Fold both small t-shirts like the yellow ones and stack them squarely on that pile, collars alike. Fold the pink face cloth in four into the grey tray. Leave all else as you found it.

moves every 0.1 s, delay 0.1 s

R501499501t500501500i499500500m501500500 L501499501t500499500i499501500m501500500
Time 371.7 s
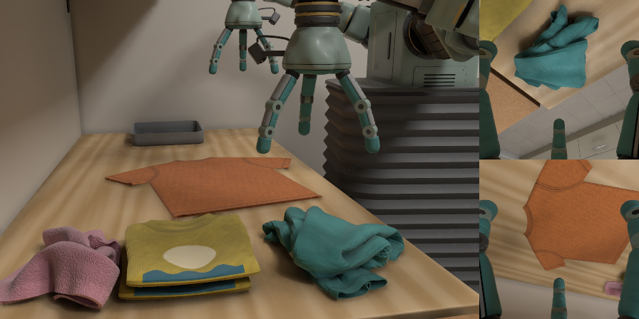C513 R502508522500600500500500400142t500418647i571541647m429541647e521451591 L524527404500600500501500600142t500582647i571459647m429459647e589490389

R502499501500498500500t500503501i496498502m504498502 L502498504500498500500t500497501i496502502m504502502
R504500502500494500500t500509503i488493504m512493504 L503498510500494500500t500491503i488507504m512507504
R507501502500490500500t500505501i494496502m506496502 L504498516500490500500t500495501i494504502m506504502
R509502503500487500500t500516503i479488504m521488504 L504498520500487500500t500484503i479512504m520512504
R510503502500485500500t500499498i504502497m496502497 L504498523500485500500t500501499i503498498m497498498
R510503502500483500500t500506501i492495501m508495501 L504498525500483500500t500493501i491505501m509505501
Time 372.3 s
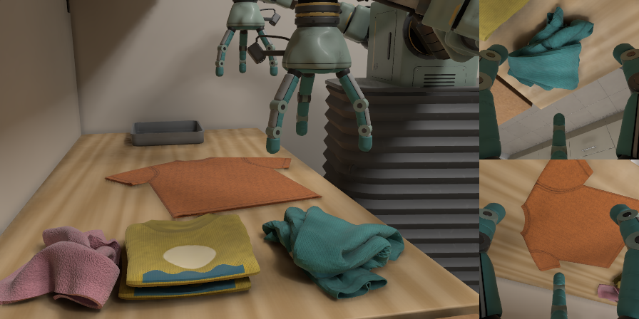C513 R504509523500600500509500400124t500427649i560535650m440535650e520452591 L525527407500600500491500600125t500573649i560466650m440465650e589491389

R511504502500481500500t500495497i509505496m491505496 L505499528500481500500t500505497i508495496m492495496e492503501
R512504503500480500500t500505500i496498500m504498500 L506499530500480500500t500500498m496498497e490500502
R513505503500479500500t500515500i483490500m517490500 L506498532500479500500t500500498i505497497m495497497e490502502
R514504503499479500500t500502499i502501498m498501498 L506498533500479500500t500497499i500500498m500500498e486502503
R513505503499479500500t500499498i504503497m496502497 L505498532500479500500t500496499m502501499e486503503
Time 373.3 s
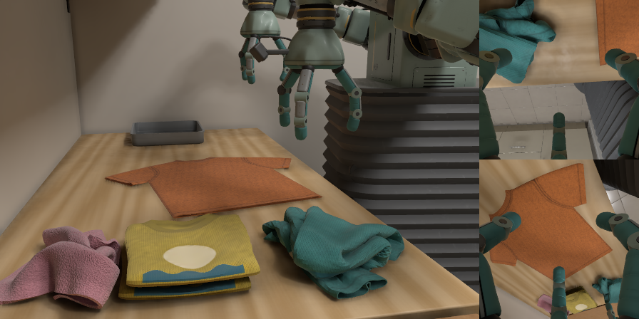C513 R513513524500600500561500421093t500444647i547527648m453527648e517461594 L529527431500600500440500580113t500564647i556467647m444467647e580493391

R507502502500491500500 L503499515500490500500t500495500i491505500m509505500
Lt500507499i509495499m491495499
R502499501500498500500
hold
Lt500501500
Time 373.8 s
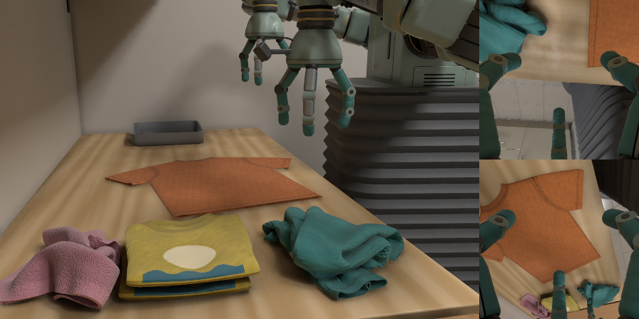C513 R515514524500600500570500429109t500437647i554531647m446531647e517463594 L529527436500600500430500571103t500562647i551471647m449471647e577493392

hold
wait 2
R502498502 L502497502
hold
L502497503
R502498502
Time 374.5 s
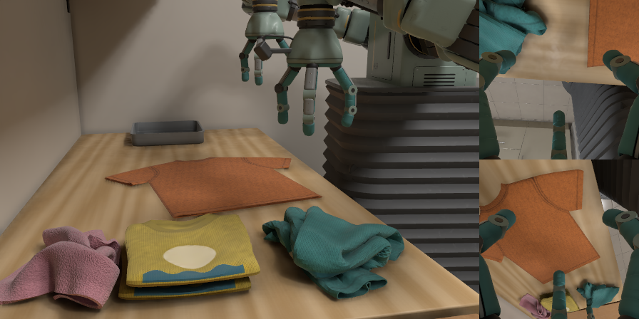C513 R515514524500600500570500429109t500437647i554531647m446531647e517462594 L530526436500600500430500571109t500563647i554469647m446469647e577493392

hold
hold
hold
R503500502500497500500t500502500i499500500 L502499506500497500500t500498500i499501500m501501500
R505501504500494500500t500508500i493496501m507496501 L502499512500494500500t500496500i497502500m503502500
R507503505500491500500t500503500i498499500m502499500 L503499517500491500500t500491500i492505500m508505500e489502503
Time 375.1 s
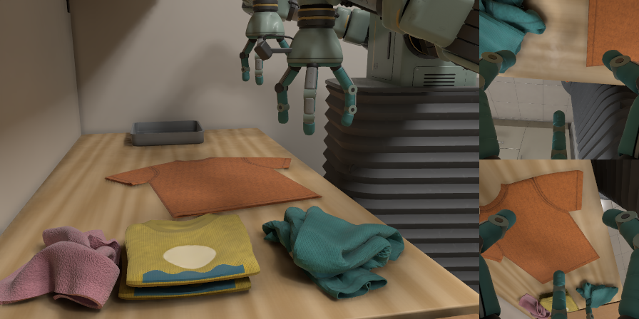C513 R515514524500600500571500430108t500438647i554531647m446531647e517462594 L530526437500600500429500570108t500562647i554469647m446469647e577493392

R508504506500490501500t500506500i493496500m507496500 L503500519500490501500t500497500i498501500m502501500e487501505
R508505506500489500500t500515499i480489498m520489498 L503500520500489501500t500495500i492504500m508504500e488499504
R509505505500488500500t500501499i497498499m503498499 L503502520500488500500t500486499i480511498m520511498e486501505
R508506505500487500500t500498500m499501500 L503502521500487500500t500499500i498501500m502501500e485502505
R509508506500486500500t500496500i499500500m501499500 L503504522500487500500t500501500i501500500m499500500e484502506
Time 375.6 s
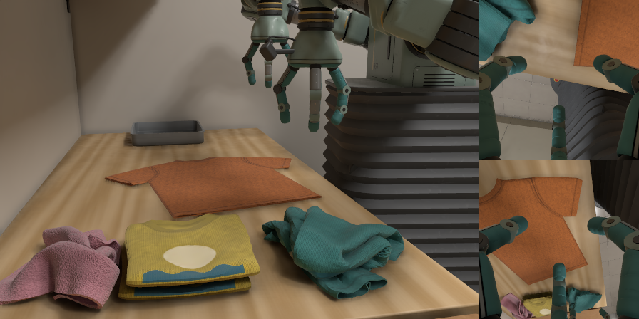C513 R518516526500600500581500442081t500449646i541523646m459524646e516465596 L531527445500600500419500558076t500549646i539477646m461477646e572493394

R509511507500486500500t500506500i489494499m511493499 L503505523500486500500t500502500i506497500m494497500
R509512507499485500500t500504500i496498500m504498500 L504506523500485500500t500496500i499501500m501501500
R509514507499484500500t500505500 L504507523500483500500t500495500
R509515506500483500500t500505500i495497500m505497500 L504509523500483500500t500496500i494503500m506503500e483509508
R509517506500482501500t500503500i499499500m501499500 L503511522501482500500t500486498i481511496m519511496e485508508
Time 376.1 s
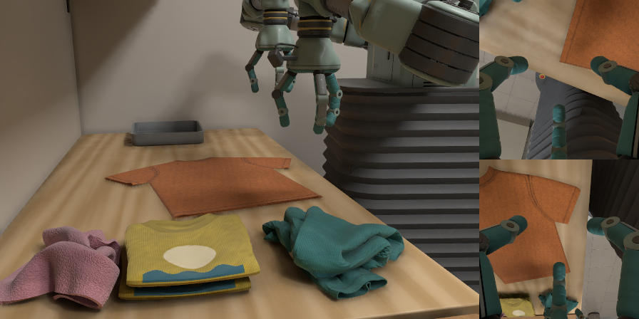C513 R522522529500600500592500461076t500451647i539522646m461523647e515472598 L532530454500600500408500539080t500548647i541476647m459476647e565495397

R509519505500481501500t500505500i496498500m504497500 L503512521501482500500t500495500i496502500m504502500e486509508
R509521505500481500500t500505500 L503514519500481500500t500495500i498501500m502501500e485511510
R507522505500481500500t500505500i496498500m504498500 L503514518500480500500t500493499i493504499m507504499e487512509
R506523505500481500500t500505500i496498500m504498500 L503515515500480500500t500482496i478513493m522513493
R505524504500481500500t500505500i496498500m505498500 L502516513500481501500t500496501i497502501m503502501
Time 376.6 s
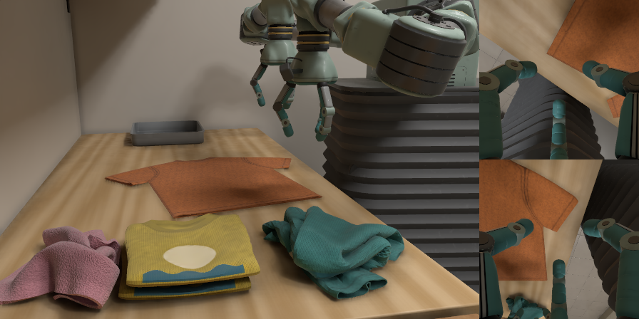C513 R525530530500600500599500488063t500459647i534520646m466519647e514482598 L533536462500600500401500512053t500536646i529483645m471483645e559499401

R504524503500481500500t500505500i496498500m504498500e501535500 L502516510500482501500t500499502i503498503m497498503e496512504
R503523502500482500500t500505500i496498500m504497500e502535499 L502516507500482501500t500499501i500500502m500500502e499509502
R502522502500484500500t500505500i496498500m504497500 L502516504500483500500t500498500i501499501m499499501
R502522501500486500500t500505500i496498500m504497500 L501516503500485500500t500494499i493504498m507504498
R502523501500488501500t500505500i496498500m504498500 L501517502500488500500t500487496i483510493m517510493
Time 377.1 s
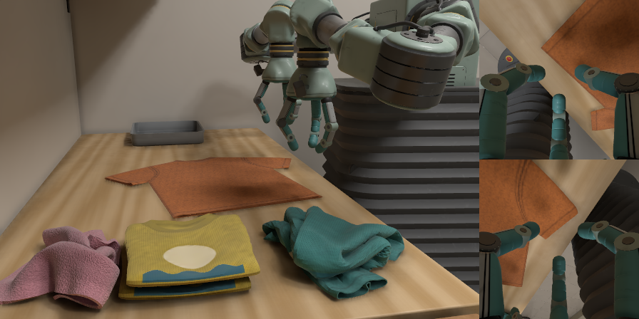C513 R526542531500600500599500516048t500467647i527516646m473515647e515498598 L533544465499600500401500484039t500529646i523486646m477486646e557505403

R502523501500490501500t500505500i496497500m504498500 L501518502500491500500t500500501i499501500m501501500
R501523501500491501500i498498500m502499500 L501519501500492500500t500495499i494504498m506504498
R501523501500492500500t500509497i490494496m511494496 L501519501500493500500t500505503i507496504m493496504
R500522501500493500500t500503500i498499500m502499500 L501519500500493500500t500501502i505497503m495497503
R501521501500494500500t500506498i493496498m508496497e508530499 L501518500500493500500t500503501i504497502m496497502
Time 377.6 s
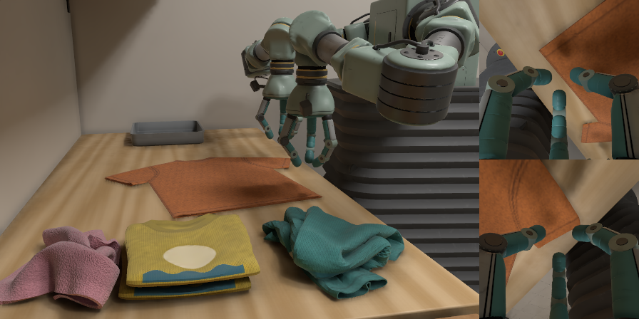C513 R526551531500600500596500528031t500476645i520512645m480511645e516506598 L533552466500600500404500473027t500524646i517490645m483490645e559509403

R501520501500494500500t500513495i484491493m516491492e508529500 L501518501500494500500t500499500i502499501m498499501
R501519501499494500500t500502500i498499500m502499500e508525500 L501516501500494500500
R501513501t500507498i491495496m509495496e506517501 L501511501
Rt500492504i510506505m489506506
Rm491505504
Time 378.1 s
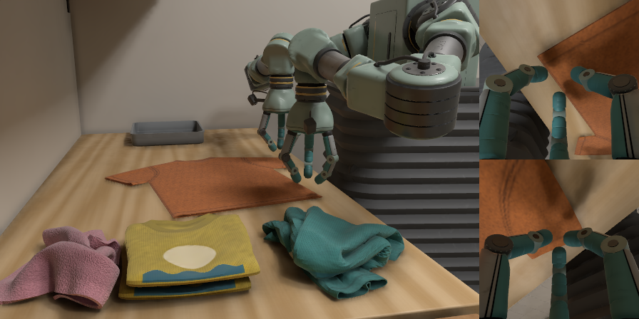C513 R526559531500600500593500536012t500483644i512507642m489506642e519517599 L533559466500600500406500465032t500524646i521488647m479488647e562514403

hold
hold
hold
R501500501 L501500501
R501502501 L501502501
R502505501 L501504501
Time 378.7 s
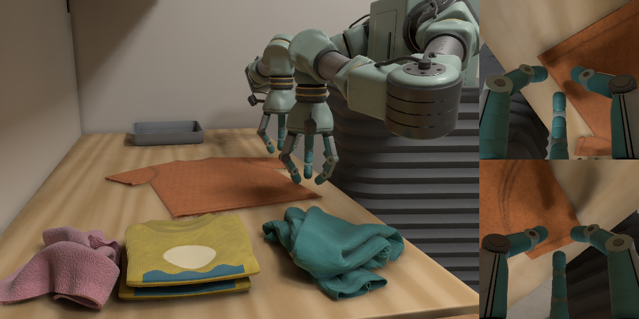C513 R526559531500600500593500536031t500476647i521512646m480512646e519518599 L533559465500600500406500465032t500524646i521488647m479488647e562514403

R502506500 L501505501
R503506500 L501506501
R503506500 L501506501
R503506501501500500500 L501506501
R502506501 L501506501
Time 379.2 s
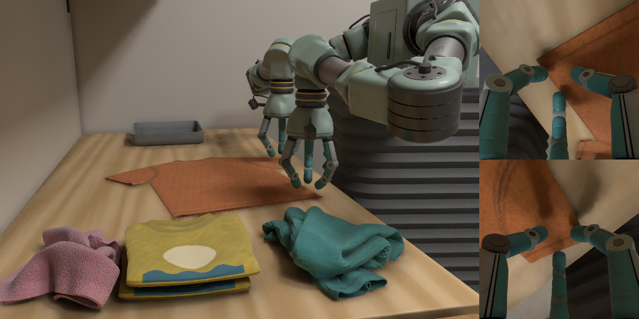C513 R526562531500600500594500535031t500476647i521512646m480512646e520520599 L533562465500600500406500465032t500524646i521488647m479488647e562515403

R502506501 L501506501
L501504501499500501500
hold
hold
L501498501500500500500
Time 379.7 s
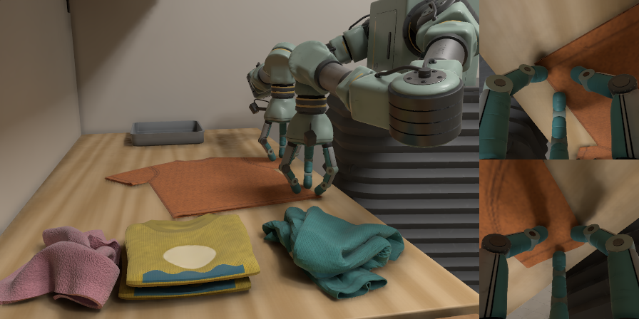C513 R527564531500600501594500535031t500476647i521512646m480512646e521522598 L533564466499600500406499465032t500524646i521488647m479488647e563516403

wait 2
R501499501 L500499501
R501500501 L500500501
R501501501 L501501501
R501502501 L501502501
hold
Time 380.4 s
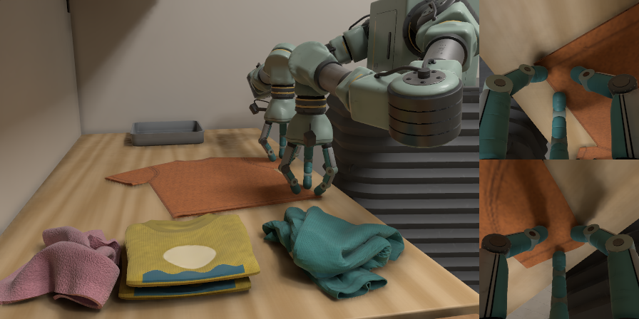C513 R527565531500600500593500535031t500476647i521512646m480512646e521522599 L533565466500600500406500465032t500524646i521488647m479488647e563517403

L501502500
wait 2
L501502501
Rm499501501 Lm500499500
hold
Rm499502501 Li500499500
Lt500501501
Rt500499500
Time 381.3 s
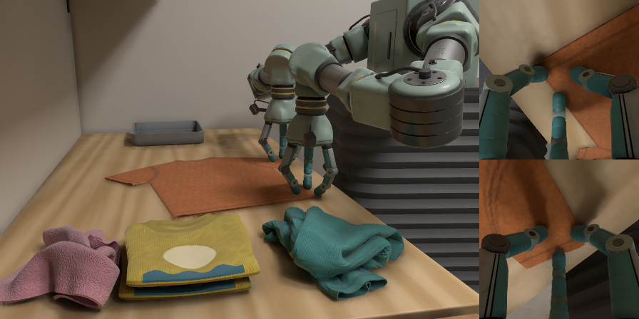C513 R527565531500600500594500535031t500476647i521512646m480512647e521523599 L533565466499600500406499465031t500523646i521488646m479488646e563517403

R501501501t500502500i498499500m501500500 Lt500499501i499501501m501501501
R500501500t500506498i493496497m507496497 L501501500t500493497i491505496m509505496
R499501500t500514494i483490491m517490491 L500501500t500482492i478513488m522513488
R498501500t500523488i473484482m528484482 L499501500t500473485i468519477m532519477
R499500500t500526484i470483476m530483476 L499500500t500476485i472516477m528517477
R499499500t500520488i476487481m525487480 L499500500t500481488i479512483m522513482
R499500500m525487481 L499500500
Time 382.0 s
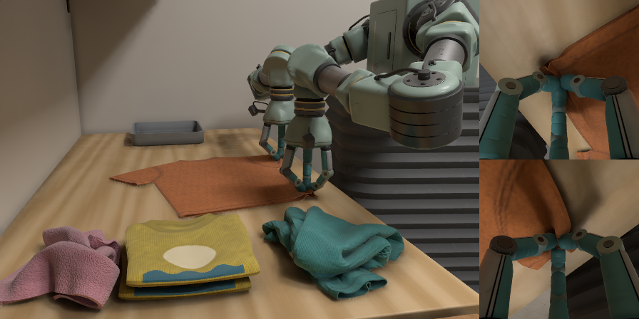C513 R526566531500600501594500535002t500490641i508503640m492503640e521523598 L533566465500600500406500465000t500510641i505497639m494497639e563517403

R498501500 L498501500
R498502499t500519488i476487481m526486480 L498502500t500480488i478513482m523513481
R498502499t500520487i475487480m526486479 L498502500
R498501499 L498501499m523514481
R498501500 L497501499t500480487i477514481m524515480
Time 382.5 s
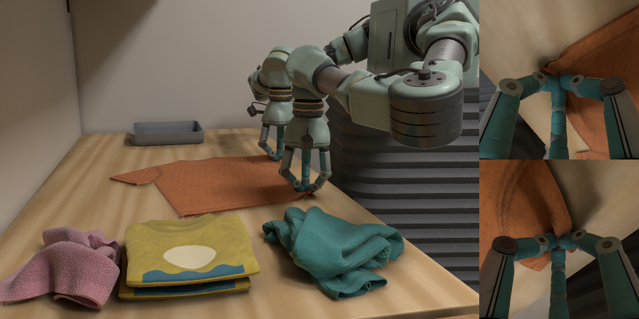C513 R525566530500600500593500535002t500490642i507503641m492503641e522524598 L532566465500600500406500465000t500509642i505496640m494496640e563517403

R498502500 L497501499
R498502500 L497502499t500479486
R498502500t500520487 L497501500i476515480
R498501500 L498501500
hold
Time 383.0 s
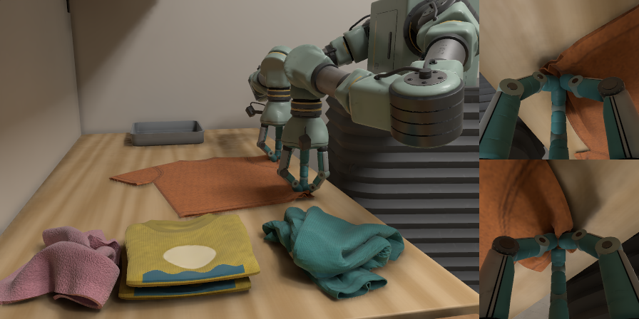C513 R524566530500600500594500535002t500490642i507503641m492504641e522524598 L531566465499600500406499465000t500509642i505496640m494496641e563517403

Ri475486479m527486478 Li476515479m525515479
R501502501
Lm525515478
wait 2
R500497500 L499499500
R499492500 L499497500
R497486499 L498494499
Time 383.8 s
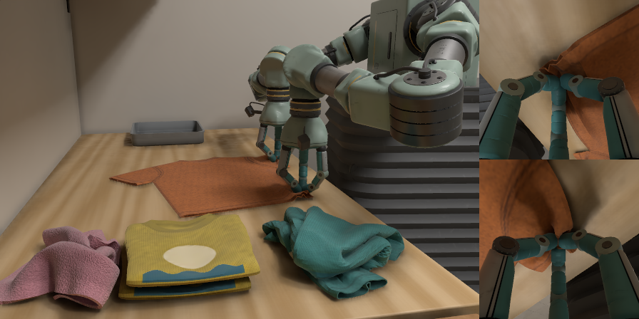C513 R524566530500600500594500535002t500490642i507503641m492504641e522524598 L530566465500600500406499465000t500509643i505497641m495496641e563517403

R496481499 L499491499t500478485
R496477499m527486478 L499488499
R496477499 L499488500
R497479499 L499489500
R497483500 L499491500
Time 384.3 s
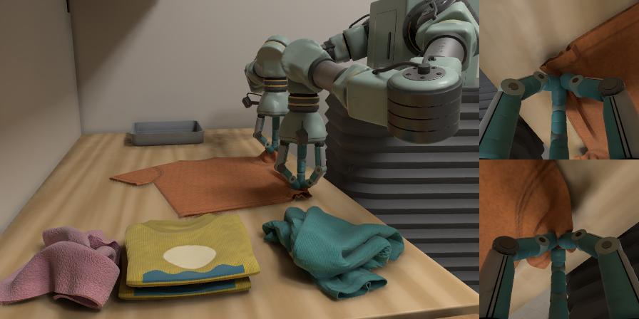C513 R522559529500600500593500535002t500490642i507503641m492503641e519516597 L529563464499600500406499465000t500510643i505497641m494497641e562515403

R499488500
hold
L501498501
hold
hold
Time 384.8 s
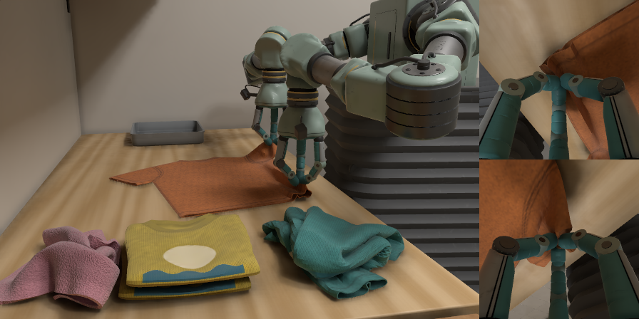C513 R521555529500600500594500535002t500490642i507503641m492503641e517512596 L529561464500600500406500465000t500510643i505497641m494497641e562514403

R498492500500500499500 L500496501501500499500
R495485500500500498500e498493497 L500493501501500497500
R490478498500500496500e496485496 L499491500501500496500
R487475497501500496500e495481494 L498490500502500496500
R483474495501500495500 L496490499502500495500
R480475494502500494500 L495490499502500494500
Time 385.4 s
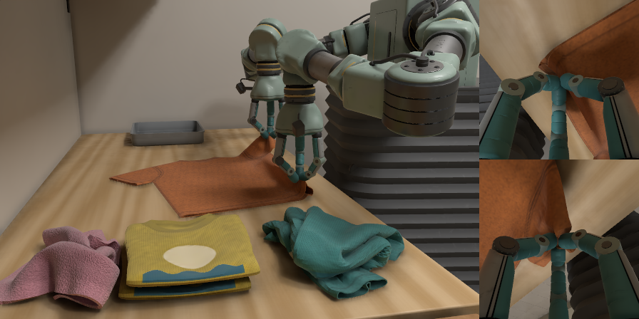C513 R518549528504600501593496535002t500490642i507503641m492503641e516507596 L529559464503600501407504465000t500510643i505497641m494497641e561513403

R475477492503500492500 L493490498503500492500
R472481490504500491500 L492490498504500491500
R471485489504500490500e497475475 L490492497504500490500
R471488489503500491500 L489493496504500490500
R473491490503500492500 L489495496503500491500
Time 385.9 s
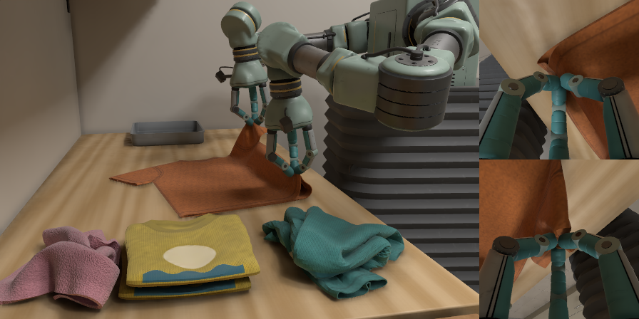C513 R508541525515599505592484535002t500490642i507503641m492503641e514497588 L525555463515599506408516465000t500510643i505497641m494497641e558511404

R476494491502500494500 L490495497503499493500
R485497494502500496500 L494497498
R493498498
hold
hold
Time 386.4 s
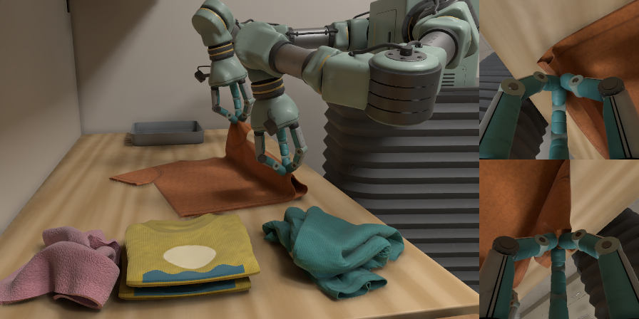C513 R499539521525597509590474534002t500490642i507503641m492503641e514492579 L522554461524597510410526465000t500510643i505497641m494497641e555509405

hold
L501498501
hold
R498500499500500499500 L499498500500501499500
R492502496501500498500 L497499499501501497500
R486504493501500496500e503495476 L493500497501500496500
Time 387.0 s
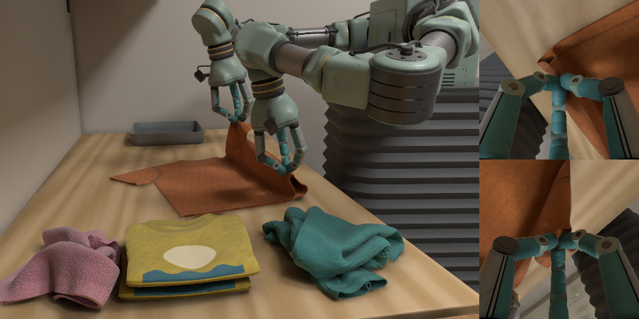C513 R498539521525596509590474534002t500490642i507503641m492503641e514492578 L522554461525596510410526466000t500510643i505497641m494497641e555509406

R481506491502500495500 L491501496502500495500
R479507490502500495500 L489501495502500495500
R479509490502500494500 L489501495502500494500
R479510490502500495500 L490501495502500494500
R483509492502500495500 L491501496502500494500
